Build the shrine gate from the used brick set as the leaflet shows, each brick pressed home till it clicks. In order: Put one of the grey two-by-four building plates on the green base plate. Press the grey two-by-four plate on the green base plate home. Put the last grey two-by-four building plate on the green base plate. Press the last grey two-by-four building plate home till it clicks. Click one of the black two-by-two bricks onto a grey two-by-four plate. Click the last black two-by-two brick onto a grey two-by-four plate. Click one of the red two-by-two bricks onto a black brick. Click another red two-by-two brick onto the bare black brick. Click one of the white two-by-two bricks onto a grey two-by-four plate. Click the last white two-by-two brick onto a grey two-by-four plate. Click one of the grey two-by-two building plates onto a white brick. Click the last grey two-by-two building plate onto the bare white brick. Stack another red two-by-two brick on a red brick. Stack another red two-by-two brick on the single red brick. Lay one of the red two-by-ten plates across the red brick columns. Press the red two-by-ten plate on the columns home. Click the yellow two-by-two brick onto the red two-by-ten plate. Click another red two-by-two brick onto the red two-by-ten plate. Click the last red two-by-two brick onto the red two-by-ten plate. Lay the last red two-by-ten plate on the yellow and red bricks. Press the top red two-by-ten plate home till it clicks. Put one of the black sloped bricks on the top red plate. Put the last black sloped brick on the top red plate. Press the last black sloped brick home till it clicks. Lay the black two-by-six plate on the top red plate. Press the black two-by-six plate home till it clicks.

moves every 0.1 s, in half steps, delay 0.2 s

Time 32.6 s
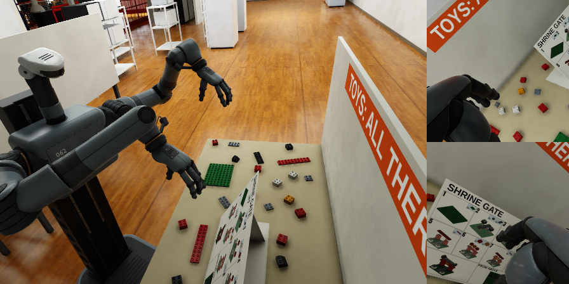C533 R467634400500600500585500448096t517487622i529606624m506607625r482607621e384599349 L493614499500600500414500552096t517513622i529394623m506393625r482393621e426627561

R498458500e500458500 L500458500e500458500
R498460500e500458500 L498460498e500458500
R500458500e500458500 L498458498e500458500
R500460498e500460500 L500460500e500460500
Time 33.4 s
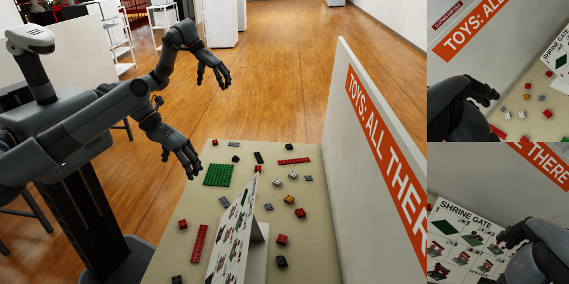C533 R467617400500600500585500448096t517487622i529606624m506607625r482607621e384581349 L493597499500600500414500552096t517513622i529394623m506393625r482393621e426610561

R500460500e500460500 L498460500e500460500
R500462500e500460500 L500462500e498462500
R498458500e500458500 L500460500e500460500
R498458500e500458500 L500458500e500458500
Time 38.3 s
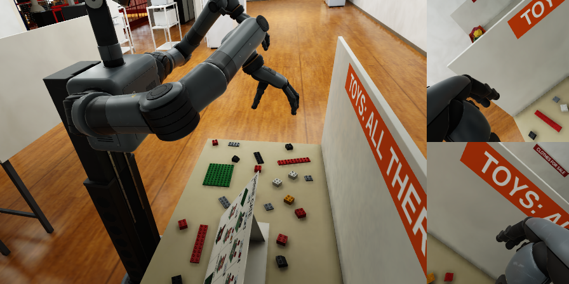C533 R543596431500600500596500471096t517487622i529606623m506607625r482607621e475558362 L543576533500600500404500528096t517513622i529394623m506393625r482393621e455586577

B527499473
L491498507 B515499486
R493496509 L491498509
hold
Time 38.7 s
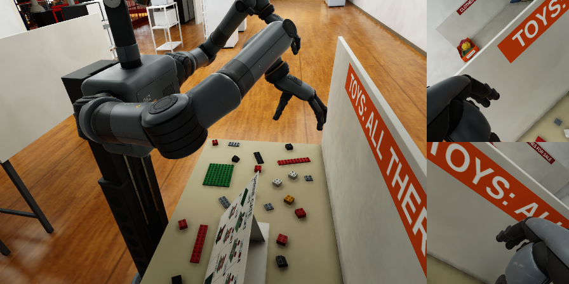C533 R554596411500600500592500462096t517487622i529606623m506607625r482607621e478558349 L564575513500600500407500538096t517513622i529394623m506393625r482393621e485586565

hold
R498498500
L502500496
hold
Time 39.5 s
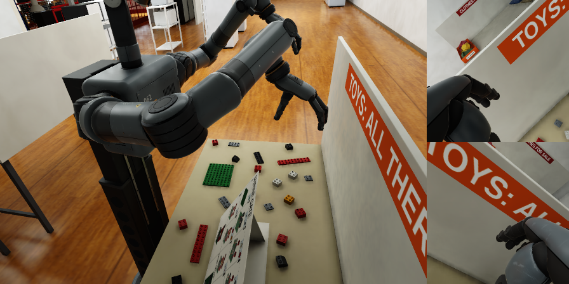C533 R553595412500600500592500461096t517487622i529606623m506607625r482607621e479558348 L564575514500600500407500538096t517513622i529394623m506393625r482393621e487587564

B500500500 E501506
E504527
E508559
E512590
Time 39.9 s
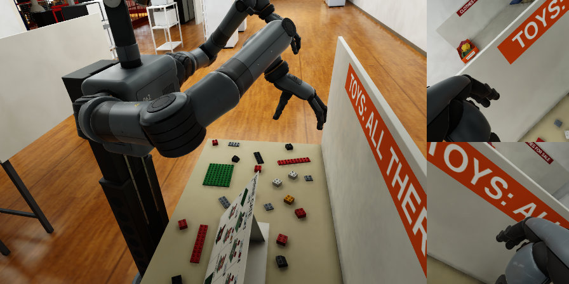C533 R553595412500600500592500461096t517487622i529606623m506607625r482607621e479558348 L563575514500600500407500538096t517513622i529394623m506393625r482393621e487587564

E514609
E514608
E512587
hold
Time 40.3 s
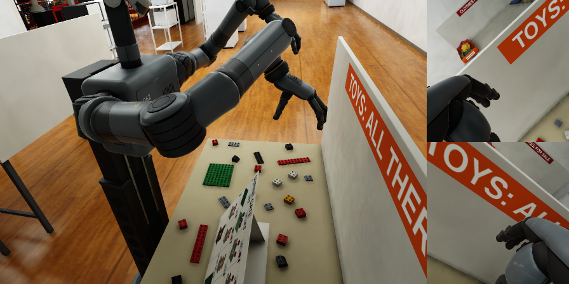C533 R553595412500600500592500461096t517487622i529606623m506607625r482607621e479558348 L563575514500600500407500538096t517513622i529394623m506393625r482393621e487587564

hold
hold
hold
hold
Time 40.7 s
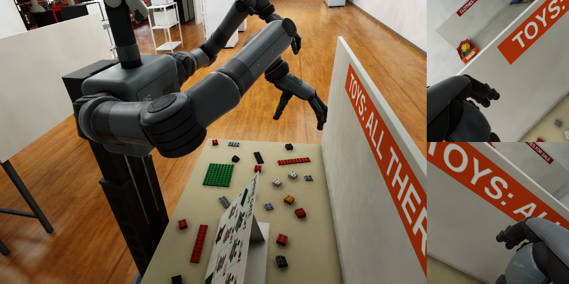C533 R553595412500600500592500461096t517487622i529606623m506607625r482607621e479558348 L564575514500600500407500538096t517513622i529394623m506393625r482393621e487587564

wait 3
Lm500510501r500504501
Lm500534493r502523499
Li500501500m500555472r505557482
Lm500549458r504559457
Lm500527463r502538452
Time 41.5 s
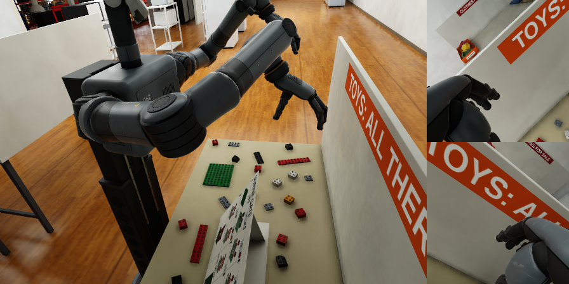C533 R553595412500600500592500461096t517487622i529606623m506607625r482607621e479558348 L563575514500600500407500538095t517513622i529394623m506407624r483401622e487587564

Lm500508480
Lm500502492r500502488
Lm500500495r500501494
L500494500t500496501i499509501m500500496r500499495
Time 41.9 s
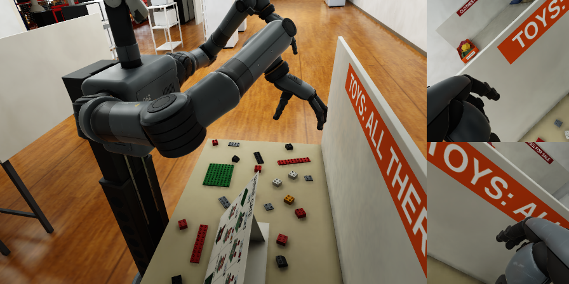C533 R553595412500600500592500461096t517487622i529606623m506607625r482607621e479558348 L563575514500600500407500538071t517513622i529395624m506456580r487460574e487587564

L500480500t500491502i499514502
L495474503500502500500t500490501i499515497
L485492513500506500500t500488500i499513492
L476522526500510500500t500489495i499512486
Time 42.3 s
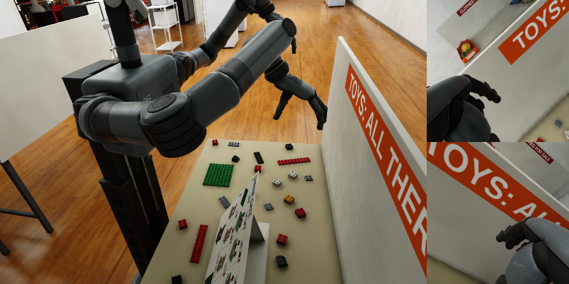C533 R553595412500600500592500461096t517487622i529606623m506607625r482607621e479558348 L564573514500600500407500538062t517509623i528404625m506456575r487460567e488585564

L470560535500516500500t500487489i499511488
L469586539500520500500t500488485i500503493
L467606542500526500500t500490490i500500499
L463612541500530500500t500497502i500504498m500500499r500500499
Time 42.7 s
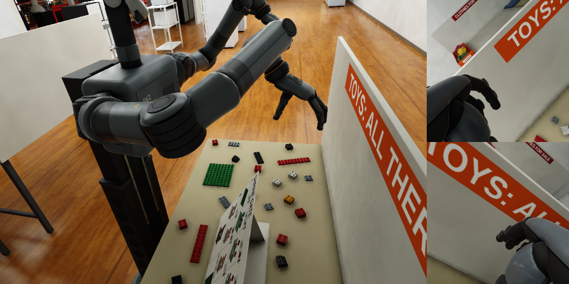C533 R553595412500600500592500461096t517487622i529606623m506607625r482607621e479558348 L559578518501600500411501545037t517493619i527422612m506456575r487459567e485593564

L463614541500532502500t500500499i500502499m500500499r500501500e422574480
L462612543502534502500t500500499i500501500
L462614543502536500500t501492494i500505498m500500498r500500498
L462614543500538500500t500500497i500499500m500500501r500499500
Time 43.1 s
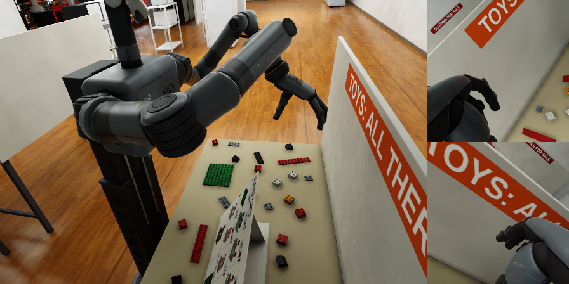C533 R553595412500600500592500461096t517487622i529606623m506607625r482607621e479558348 L552601528501600499422501562028t517485613i527425609m506456574r487460566e470613560

L464614544500538500500t500501500i500501500m500500501
L464614544500538500500t499502500i500497501r500500501
L464614544502540500500
L464612544502538500500t500500499
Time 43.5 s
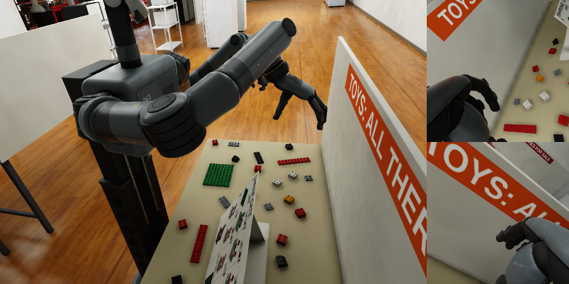C533 R553595412500600500592500461096t517487622i529606623m506607625r482607621e479558348 L543626537500600499441501581025t517483608i526426609m506456574r487459566e456622554

L462614543500538500500
L464614544500538500500e476484509
L464612544502538498500e482476517
L464612544502536498500e494488509
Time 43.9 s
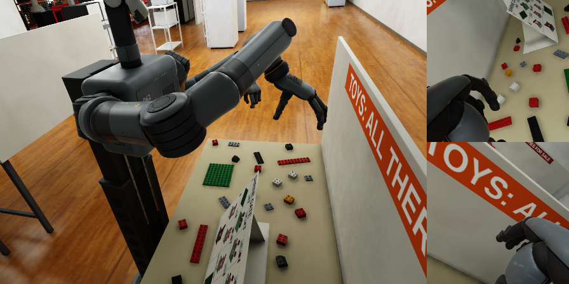C533 R553595412500600500592500461096t517487622i529606623m506607625r482607621e479558348 L535651546500600499467501594026t517483608i527425609m506456575r487460566e448625551

L467608542500532498500
L467602540500528500500
L470594537502524500500
L473584531502520498500
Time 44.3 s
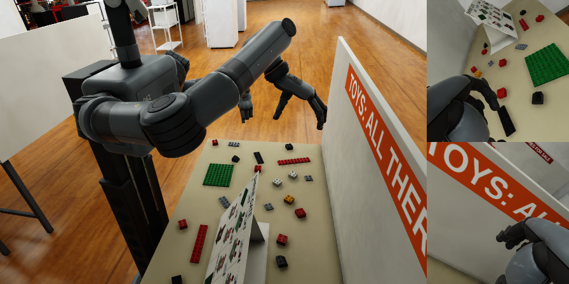C533 R553595412500600500592500461096t517487622i529606623m506607625r482607621e479558348 L527675555500600499492501600026t517483607i527424609m506456575r487460566e447622553

L478574528502518498500
L481564523502514500500
L486554518502510500500
L489544512500508500500
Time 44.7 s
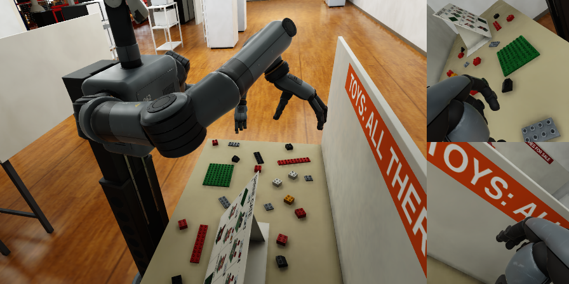C533 R553595412500600500592500461096t517487622i529606623m506607625r482607621e479558348 L521694562500600500509500600026t517483607i527424609m506456575r487460566e450624552

L492534507
L497524504
hold
hold
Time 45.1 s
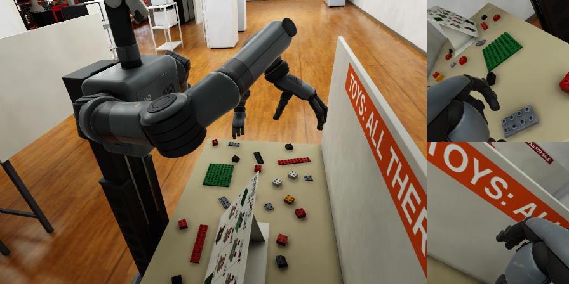C533 R553595412500600500592500461096t517487622i529606623m506607625r482607621e479558348 L519704565500600499515501599026t517483607i527424609m506456575r487460566e454626552

hold
hold
L495508495
L488518489500498500500
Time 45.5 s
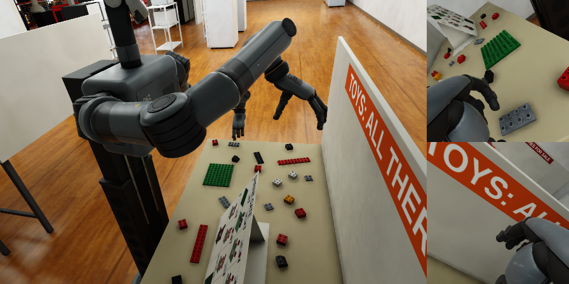C533 R553595412500600500592500461096t517487622i529606623m506607625r482607621e479558348 L519706565500600500515500599026t517483607i527424609m506456575r487460566e455626551

L485524485
L485526485500498498500
L486526487500498498500
L488524489500498500500
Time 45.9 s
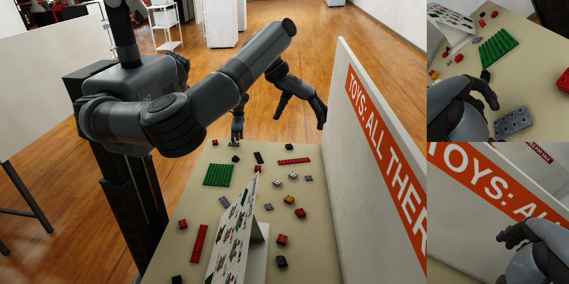C533 R553595412500600500592500461096t517487622i529606623m506607625r482607621e479558348 L516710563500600500514500599026t517483607i527424609m506456575r487460566e453627550

L493518492
L499514496
L500508498
L500504500
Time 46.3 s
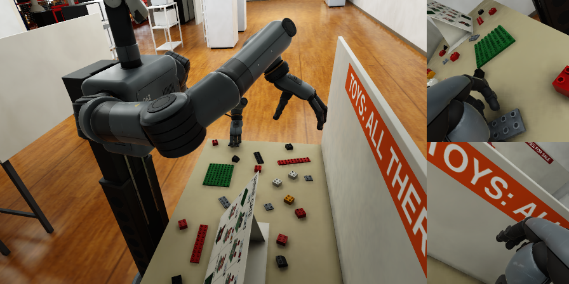C533 R553595412500600500592500461096t517487622i529606623m506607625r482607621e479558348 L514714561500600500513500599026t517483607i527424609m506456575r487460566e451629548

hold
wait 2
L500502500
L500506500
L500508500
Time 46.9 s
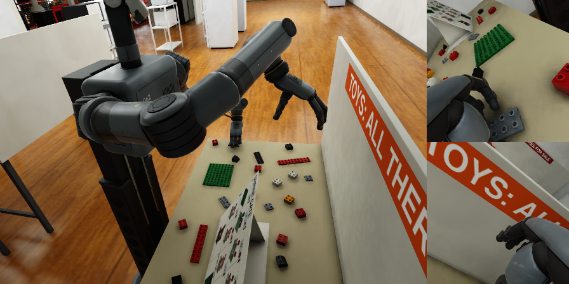C533 R553595412500600500592500461096t517487622i529606623m506607625r482607621e479558348 L514715561500600500513500599026t517483607i527424609m506456575r487460566e452629548

L500508500
L500500500
hold
L500500500
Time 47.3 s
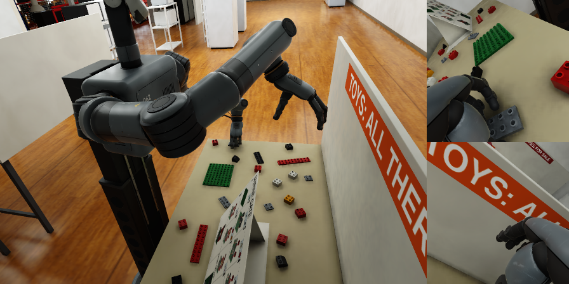C533 R553595412500600500592500461096t517487622i529606623m506607625r482607621e479558348 L514716561500600500513500599026t517483607i527424608m506456575r487460566e453629548

hold
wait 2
L500502500
Lt500497500i500503500
L500502500t500495500i500505500
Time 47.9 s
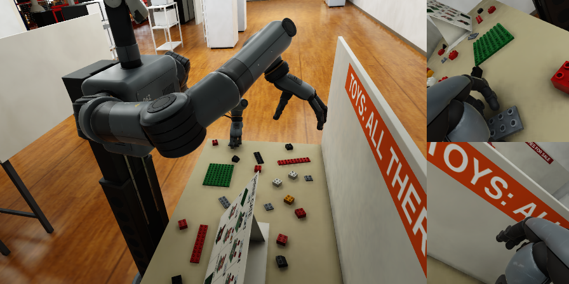C533 R553595412500600500592500461096t517487622i529606623m506607625r482607621e479558348 L514716561500600500513500599026t517483607i527424609m506456575r487460566e453629548

hold
Li500505500
Lt500498500i500504500
Li500504500
Lt500497500i500504500
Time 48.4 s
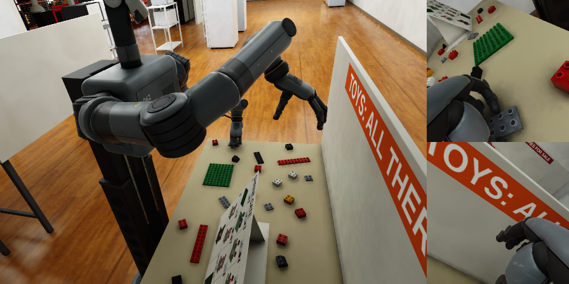C533 R553595412500600500592500461096t517487622i529606623m506607625r482607621e479558348 L514716561500600500513500599019t517479607i526430608m506456575r487460566e453629548

Lt500497500i500504500
Lt500500501i500501500
L500502500500498500500t500498499i500502499m500500499r500500499
Lt501495499i500504498m500500497r500500497
L500502500500500500500i500505498
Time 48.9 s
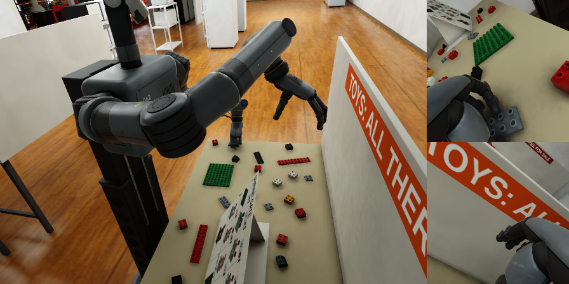C533 R553595412500600500592500461096t517487622i529606623m506607625r482607621e479558348 L514716561500600500513500599016t517477607i526434609m506456575r487460566e453629548

Lt501494499i500506498m500500497r500500497
Lm500500497r500500497
Lm500500497
Lm500500497r500500497
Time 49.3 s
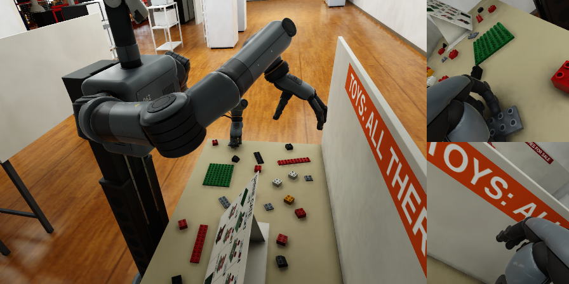C533 R553595412500600500592500461096t517487622i529606623m506607625r482607621e479558348 L514716561500600500512500599014t517476607i526433608m506456572r487459563e453629548

hold
L498500500m500500497r500499497
L498486498
L499470496m500500497r500499498
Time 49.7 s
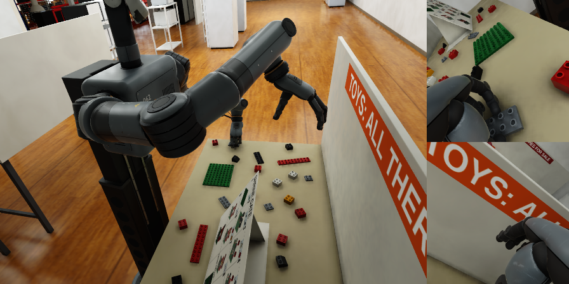C533 R553595412500600500592500461096t517487622i529606623m506607625r482607621e479558348 L514716561500600500512500599014t517475607i526433609m506456568r487459560e453629548

L495458483
L491454463500498500500
L483466435500498502500m500499499r500499499
L478482412499496504500
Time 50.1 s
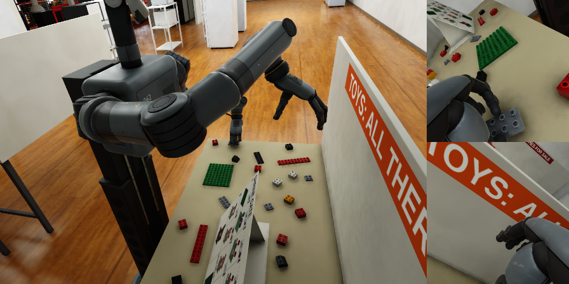C533 R553595412500600500592500461096t517487622i529606623m506607625r482607621e479558348 L514711560500600500512500599014t517475608i526434609m506456565r487458557e449628549

L475494395499496504500
L475498386501496504500
L473500386501494506500
L474500390499494506500
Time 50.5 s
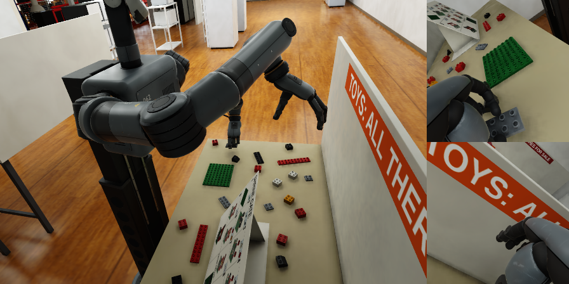C533 R553595412500600500592500461096t517487622i529606623m506607625r482607621e479558348 L510706542498600501510500600014t517475608i526434609m506455564r486457556e438628545

L478500401499496504500
L480500412500496502500e474510468
L481500423498496502500e478510469
L483502433498498502500e485508474
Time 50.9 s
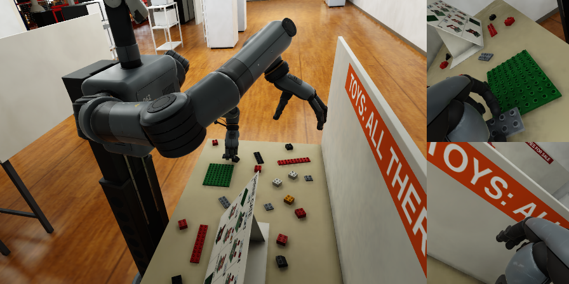C533 R553595412500600500592500461096t517487622i529606623m506607625r482607621e479558348 L505706519495600501506499600014t517475608i526434609m506455564r486457556e430629539

L485506444500498502500
L489510455500498502500
L494514470
L497516485
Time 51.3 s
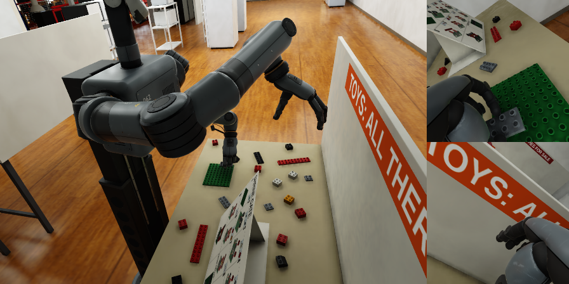C533 R553595412500600500592500461096t517487622i529606623m506607625r482607621e479558348 L501706504493600501504500600014t517475608i526434609m506455564r486457556e426631533

L499512494
hold
L500500500
hold
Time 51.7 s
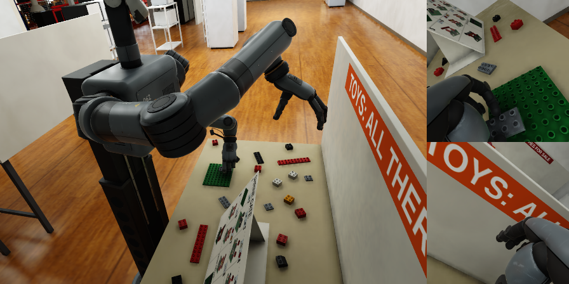C533 R553595412500600500592500461096t517487622i529606623m506607625r482607621e479558348 L500709500493600500504500600014t517475608i526434609m506455564r486457556e426632531

L498498498
L495500487504504501500
L491500474507506504500
L494500480507506504500
hold
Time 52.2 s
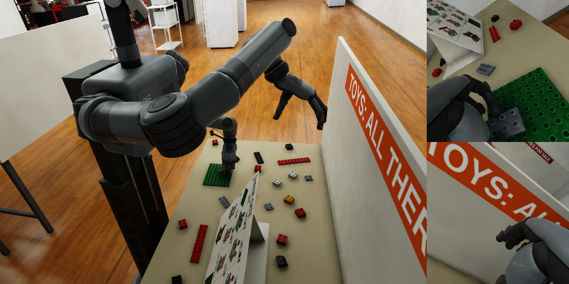C533 R553595412500600500592500461096t517487622i529606623m506607625r482607621e479558348 L499709498492600502505498600014t517475608i526434609m506455564r486457556e426632531

L500500500500500500500
hold
L500500500
L500504500
